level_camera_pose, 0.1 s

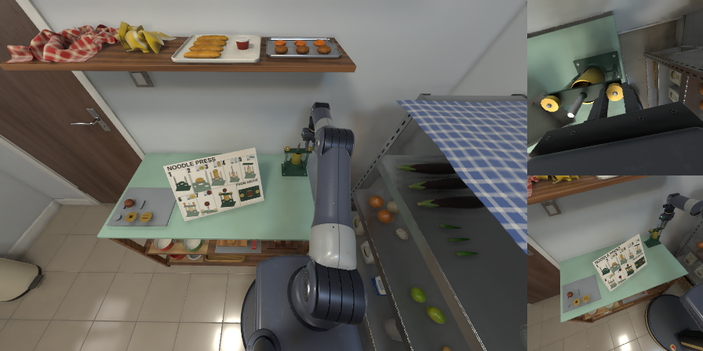R 251 659 709, 0 100 0, 100 0 7, 27. Base. Head 0 52. Camera 849, 0 79 62, 100 0 0
R563665427500600500600500507027 B500500500 E500500

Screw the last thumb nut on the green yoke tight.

R563665427500600500600500508042
